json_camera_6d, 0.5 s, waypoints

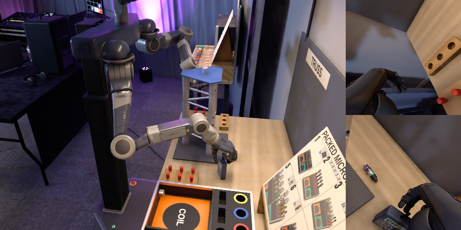R 216 196 1218, 2 87 50, 99 -8 11, 37, tips 15 20 125, 24 73 126, 7 71 126, -10 40 66, -21 39 59. L 194 -132 1629, 0 53 85, -100 -1 1, 55, tips 14 -12 124, 24 -81 125, 7 -82 125, -10 -40 66, -21 -39 60. Base. Camera 861, -2 -87 -49
{"right": {"position": [0.216, 0.196, 1.218], "rotation": [-0.132, -0.492, 0.861, 0.991, -0.081, 0.106], "gripper": 0.037, "thumb": [0.015, 0.020, 0.125], "index": [0.024, 0.073, 0.126], "middle": [0.007, 0.071, 0.126], "ring": [-0.010, 0.040, 0.066], "little": [-0.021, 0.039, 0.059]}, "left": {"position": [0.194, -0.132, 1.629], "rotation": [-0.014, 0.847, -0.531, -1.000, -0.012, 0.008], "gripper": 0.055, "thumb": [0.014, -0.012, 0.124], "index": [0.024, -0.081, 0.125], "middle": [0.007, -0.082, 0.125], "ring": [-0.010, -0.040, 0.066], "little": [-0.021, -0.039, 0.060]}, "base": [0.000, 0.000, 0.000]}

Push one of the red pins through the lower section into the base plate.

{"right": {"position": [0.216, 0.206, 1.225], "rotation": [-0.132, -0.491, 0.861, 0.991, -0.082, 0.105], "gripper": 0.006, "thumb": [0.015, 0.030, 0.125], "index": [0.024, 0.061, 0.126], "middle": [0.007, 0.059, 0.126], "ring": [-0.010, 0.040, 0.066], "little": [-0.022, 0.039, 0.060]}, "left": {"position": [0.194, -0.132, 1.629], "rotation": [-0.014, 0.847, -0.532, -1.000, -0.012, 0.008], "gripper": 0.055, "thumb": [0.015, -0.011, 0.124], "index": [0.024, -0.082, 0.125], "middle": [0.007, -0.081, 0.125], "ring": [-0.010, -0.040, 0.066], "little": [-0.021, -0.039, 0.059]}, "base": [0.000, 0.000, 0.000]}
